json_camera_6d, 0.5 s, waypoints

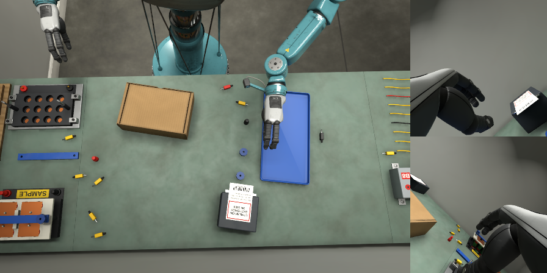R -442 -270 907, 11 75 66, 15 64 -75, 76, tips 15 1 124, 21 92 125, 4 92 125. L 186 15 860, -5 88 47, 4 -46 88, 30, tips 15 -24 125, 21 -70 126, 4 -69 125. Base. Camera 1007, 0 -24 -97
{"right": {"position": [-0.442, -0.270, 0.907], "rotation": [0.982, -0.184, 0.044, 0.153, 0.640, -0.753], "gripper": 0.076, "thumb": [0.015, 0.001, 0.124], "index": [0.021, 0.092, 0.125], "middle": [0.004, 0.092, 0.125]}, "left": {"position": [0.186, 0.015, 0.860], "rotation": [-0.998, -0.058, 0.012, 0.038, -0.465, 0.885], "gripper": 0.030, "thumb": [0.015, -0.024, 0.125], "index": [0.021, -0.070, 0.126], "middle": [0.004, -0.069, 0.125]}, "base": [0.000, 0.000, 0.000]}

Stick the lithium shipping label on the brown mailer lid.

{"right": {"position": [-0.442, -0.269, 0.907], "rotation": [0.982, -0.184, 0.044, 0.154, 0.640, -0.753], "gripper": 0.076, "thumb": [0.015, 0.002, 0.124], "index": [0.021, 0.092, 0.125], "middle": [0.004, 0.092, 0.125]}, "left": {"position": [0.199, 0.022, 0.858], "rotation": [-0.999, -0.036, 0.007, 0.022, -0.438, 0.899], "gripper": 0.030, "thumb": [0.015, -0.024, 0.125], "index": [0.021, -0.069, 0.125], "middle": [0.004, -0.069, 0.125]}, "base": [0.000, 0.000, 0.000]}
